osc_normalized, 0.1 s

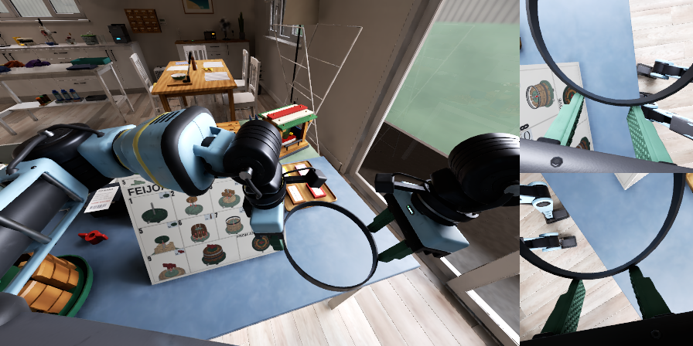R 379 -212 245, 0 22 -98, 100 0 0, 51. L 376 -7 245, 0 -23 -97, -100 -1 0, 50. Base. Camera 184 10 587, 73 9 -67, 12 -99 0

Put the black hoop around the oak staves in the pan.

[0.000, 0.000, 0.000, 0.000, 0.000, 0.000, 0.08, 0.000, 0.000, 0.000, 0.000, 0.000, 0.000, 0.09, -0.005, 0.013, 0.000]
